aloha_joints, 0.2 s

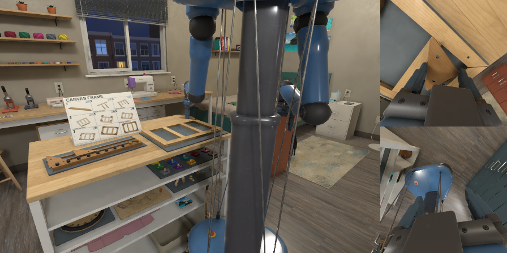R joints -4 -32 138 0 -107 4, 234 -205 115, 0 0 -100, 0 -100 0, 94. L joints 15 22 78 0 -99 60, 551 345 81, 0 0 -100, 97 -25 0, 71. Torso joints 747. Base. Camera -869 135 472, 94 14 -31, 14 -99 -1
[0.266, 0.382, 1.353, -0.004, -1.735, 1.047, 0.75, -0.069, -0.555, 2.413, -0.001, -1.860, 0.072, 1.00, 0.747, 0.000, 0.000, 0.000]

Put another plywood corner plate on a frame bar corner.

[0.225, 0.509, 1.121, 0.003, -1.622, 1.222, 0.65, -0.068, -0.556, 2.414, -0.001, -1.859, 0.071, 0.99, 0.747, 0.000, 0.000, 0.000]
